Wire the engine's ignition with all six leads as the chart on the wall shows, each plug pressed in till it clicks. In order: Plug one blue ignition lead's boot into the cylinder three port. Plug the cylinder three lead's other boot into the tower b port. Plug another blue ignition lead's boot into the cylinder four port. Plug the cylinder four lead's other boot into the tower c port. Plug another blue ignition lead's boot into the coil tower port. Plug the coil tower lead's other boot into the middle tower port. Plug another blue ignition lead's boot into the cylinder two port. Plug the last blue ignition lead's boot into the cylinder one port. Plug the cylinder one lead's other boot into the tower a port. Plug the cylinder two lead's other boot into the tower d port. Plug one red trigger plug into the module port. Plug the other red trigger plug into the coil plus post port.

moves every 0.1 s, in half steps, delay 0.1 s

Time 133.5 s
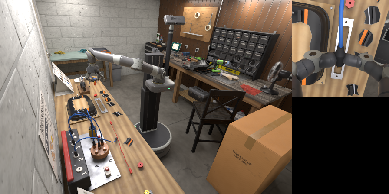C529 R384653593489598518580498559009t500482657i530594676m500514660r470595677e488602573

R474426544523504519500
R476430544521504517500
R480434541518504516500
R481438539518502514500
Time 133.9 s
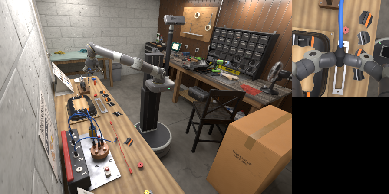C529 R378636603478592534583500556009t500482657i530594676m500514660r470595677e488601574

R483442539518500512500
R485442538518500512500
R487442538518500512500
R489442538518500512500
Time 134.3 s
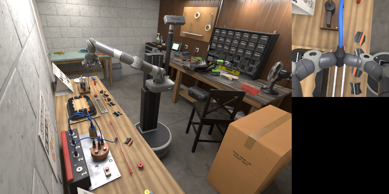C529 R374623612470584545583499556009t500482657i530594676m500514660r470595677e487599576

R491440538518498512500
R495438535516496512500
R499434535516494514500e515494492
R507432535516492514500e526492484
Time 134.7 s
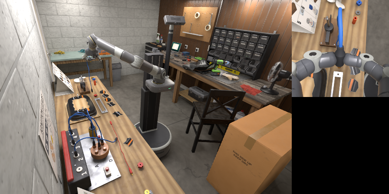C529 R372609620462575554582499558009t500482657i530594676m500514660r470595677e488597576

R517432534516488512500e539484478
R537432535516484512500
R557438534514478512500
R575454530512476510500
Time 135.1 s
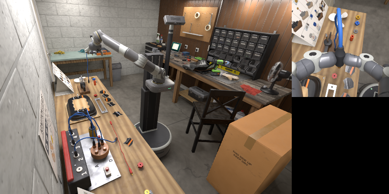C529 R378594628450565557575500566009t500482657i530594676m500514660r470595677e497594572

R587470526507476507500
R588486522505478505500
R583494518502480502500
R573500514502484500500
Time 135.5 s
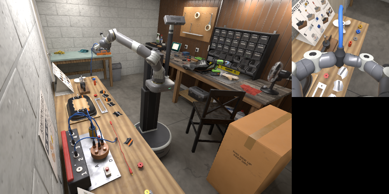C529 R398588633435559548560500580009t500482657i530594676m500514660r470595677e529582566

R562502511500488500500
R552504509500490500500
R541502506500492500500
R523502503
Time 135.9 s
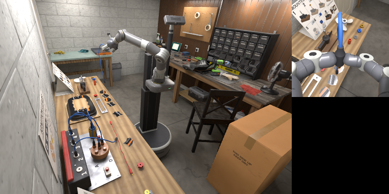C529 R410589635431558542552500585009t500482657i530594676m500514660r470595677e544578568

R506502501500500498500
hold
hold
hold
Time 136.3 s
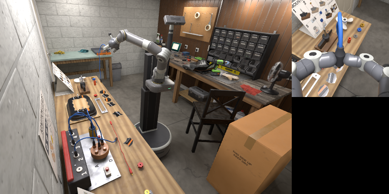C529 R411589635431559542552500585009t500482657i530594676m500514660r470595677e545578568

hold
R500498498
hold
hold
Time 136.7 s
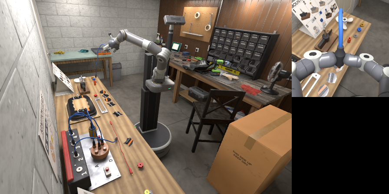C529 R411589635431559542552500585009t500482657i530594676m500514660r470595677e544578568

hold
hold
hold
hold
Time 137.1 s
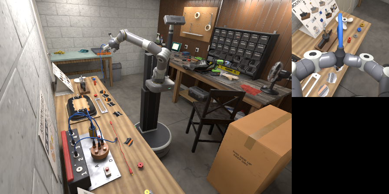C529 R411589635431559542552500585009t500482657i530594676m500514660r470595677e544578568

hold
hold
hold
hold
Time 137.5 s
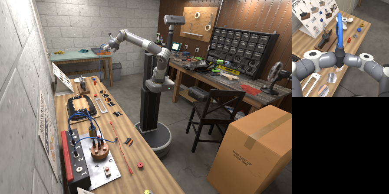C529 R411589635431559542552500585009t500482657i530594676m500514660r470595677e544578568

hold
hold
hold
hold
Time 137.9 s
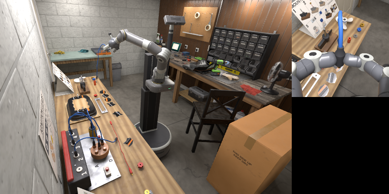C529 R411589635431559542552500585009t500482657i530594676m500514660r470595677e544578568

hold
hold
hold
hold
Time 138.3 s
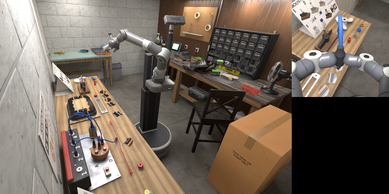C529 R411589635431559542552500585009t500482657i530594676m500514660r470595677e544578568

hold
hold
hold
hold
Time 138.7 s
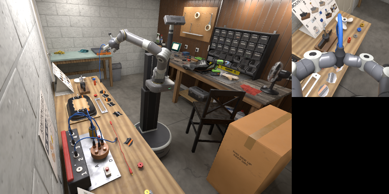C529 R411589635431559542552500585009t500482657i530594676m500514660r470595677e544578568

hold
hold
hold
hold
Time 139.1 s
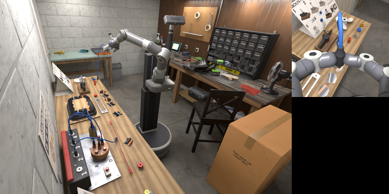C529 R411589635431559542552500585009t500482657i530594676m500514660r470595677e544578568

hold
hold
B502500500
B508500500
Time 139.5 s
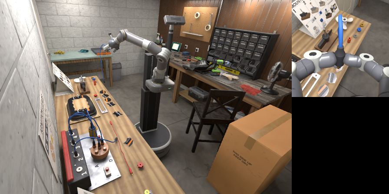C529 R411589635431559542552500585009t500482657i530594676m500514660r470595677e545578567

B515500500
B523500500
B530500500
B536500500
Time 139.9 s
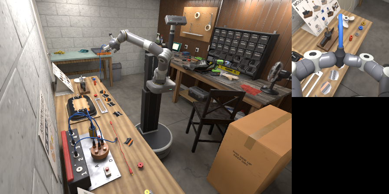C529 R414589628431559542552500585009t500482657i530594676m500514660r470595677e547578562

B542500500
B548500500
B553500499
B558500499
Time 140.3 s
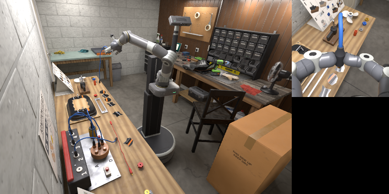C529 R422589607431559542552500585009t500482657i530594676m500514660r470595677e556578540

B562500500
B565500500
B567500500
B569500500
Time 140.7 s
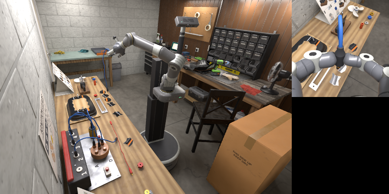C529 R432589584431559542552500585009t500482657i530594676m500514660r470595677e564578520

B571500499
B572500499
B571500500
B569500500
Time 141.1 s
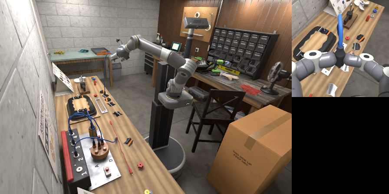C529 R444589556431559542552500585009t500482657i530594676m500514660r470595677e576578491

B568500500
B565500499
B562500499
B558500500
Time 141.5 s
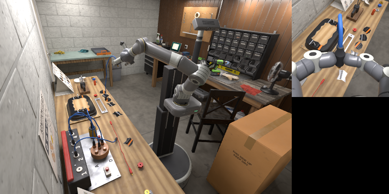C529 R456589525431559542552500585009t500482657i530594676m500514660r470595677e589578457

R500500502 B554500500
B548500500
B543500500
B536500500
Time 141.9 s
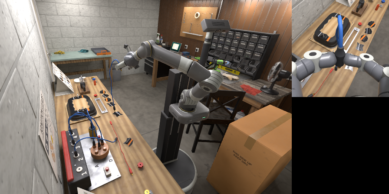C529 R464589505431559543552500585009t500482657i530594676m500514660r470595677e598578437

B530500500
B523500500
B516500500
B509500500
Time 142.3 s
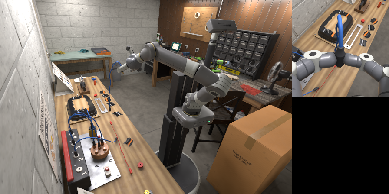C529 R468589496431559543553500585009t500482657i530594676m500514660r470595677e601578429

hold
hold
hold
hold
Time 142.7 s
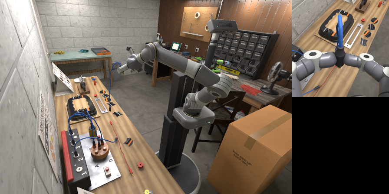C529 R469589495431559542553500585009t500482657i530594676m500514660r470595677e602578427

hold
hold
hold
hold
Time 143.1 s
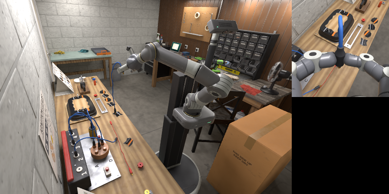C529 R469589495431559542552500585009t500482657i530594676m500514660r470595677e602578427

hold
hold
hold
hold
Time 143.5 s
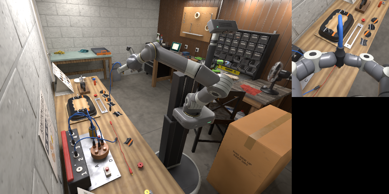C529 R469589495431559542552500585009t500482657i530594676m500514660r470595677e602578427

hold
hold
hold
hold
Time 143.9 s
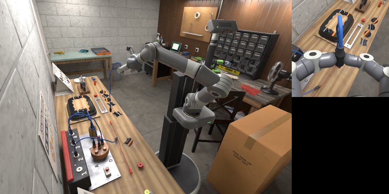C529 R469589495431559542552500585009t500482657i530594676m500514660r470595677e602578427

hold
hold
hold
hold
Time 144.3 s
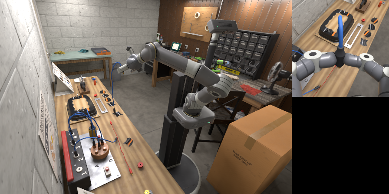C529 R469589495431559542552500585009t500482657i530594676m500514660r470595677e602578427

hold
hold
hold
hold
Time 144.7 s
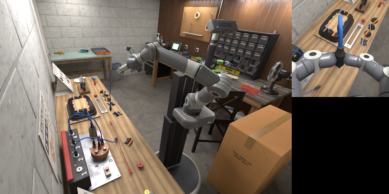C529 R469589495431559542552500585009t500482657i530594676m500514660r470595677e602578427

hold
hold
hold
hold
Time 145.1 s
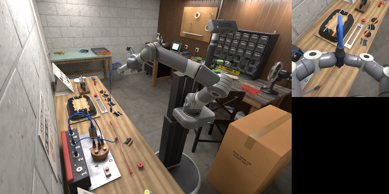C529 R469589495431559542552500585009t500482657i530594676m500514660r470595677e602578427

hold
hold
hold
hold
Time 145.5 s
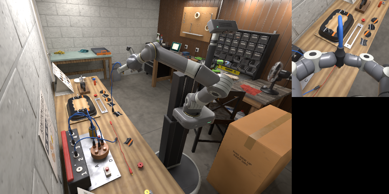C529 R469589495431559542552500585009t500482657i530594676m500514660r470595677e602578427

hold
hold
hold
hold
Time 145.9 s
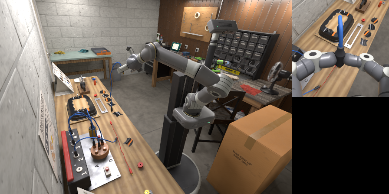C529 R469589495431559542552500585009t500482657i530594676m500514660r470595677e602578427

hold
hold
hold
hold
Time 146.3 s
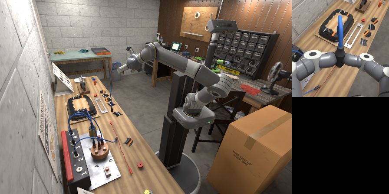C529 R469589495431559542552500585009t500482657i530594676m500514660r470595677e602578427

hold
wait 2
R520502487
R540504472
R558504455
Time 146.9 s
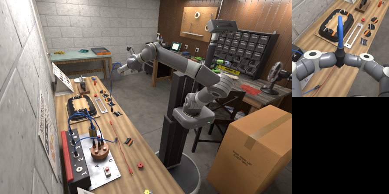C529 R471589493431559542552500585009t500482657i530594676m500514660r470595677e606580425

R567508448
R574512439
R579512430
R580514426
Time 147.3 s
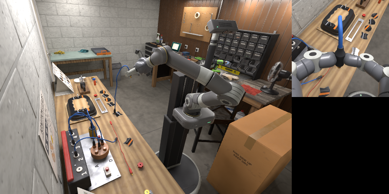C529 R487591481431558542552500585009t500482657i530594676m500514660r470595677e622590419

R576518425
R572520421
R569524416
R564528412
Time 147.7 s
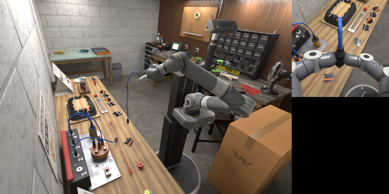C529 R501594466430558542552500585009t500482657i530594676m500514660r470595677e634601416

R556532411
R550538410
R544546409
R534554410497500496500
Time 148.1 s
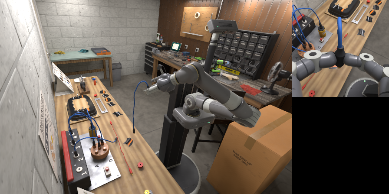C529 R514601446431558542552500585009t500482657i530594676m500514660r470595677e645615415

R524558410
R513560409497502494500
R505560404497502492500
R498552401497504492500
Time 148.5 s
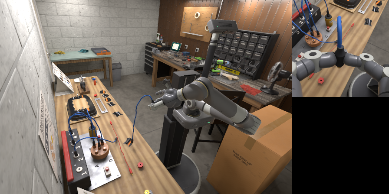C529 R520615424432560542553500585009t500482657i530594676m500514660r470595677e647627413

R496542400495504493500
R495536396493504491500
R491532394493504491500
R485532395495502493500
